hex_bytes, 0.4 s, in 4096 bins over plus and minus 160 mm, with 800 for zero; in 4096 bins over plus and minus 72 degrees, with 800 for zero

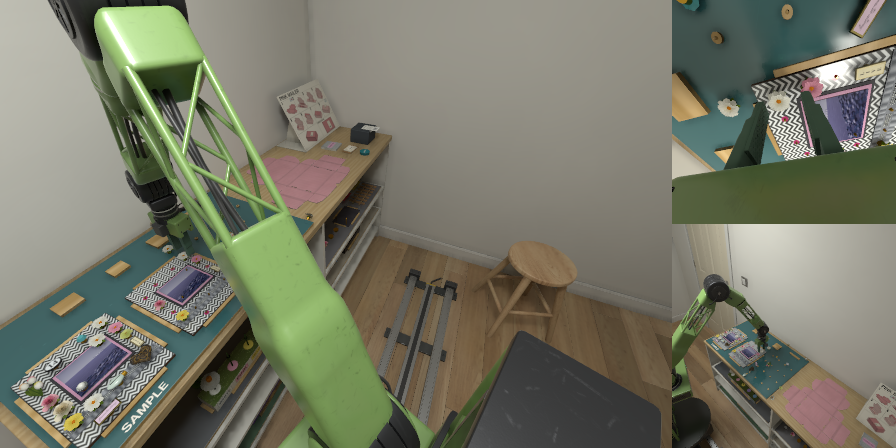R -460 613 630, 1 100 0, 90 -1 -44, 43. Base. Camera 671, 0 63 78, 100 0 0

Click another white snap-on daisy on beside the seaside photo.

7E5452816808805819963800800800
